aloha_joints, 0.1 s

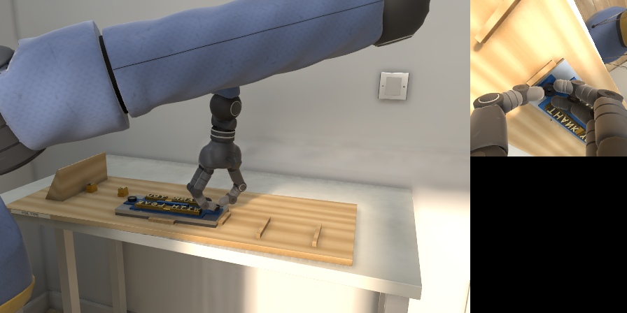R joints 114 49 -117 122 -69 11 17, 644 -240 50, -1 10 -99, -81 58 7, 13, tips 0 -19 158, 15 17 160, -15 15 161. Torso joints 628. Base. Camera -232 -723 447, 87 42 -26, 44 -90 1
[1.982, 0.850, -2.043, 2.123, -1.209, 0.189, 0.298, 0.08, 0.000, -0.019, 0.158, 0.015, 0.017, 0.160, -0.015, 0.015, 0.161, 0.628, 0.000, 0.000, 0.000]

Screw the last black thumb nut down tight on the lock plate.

[1.967, 0.858, -2.028, 2.122, -1.219, 0.185, 0.725, 0.00, 0.000, -0.016, 0.158, 0.015, 0.012, 0.158, -0.015, 0.009, 0.158, 0.628, 0.000, 0.000, 0.000]
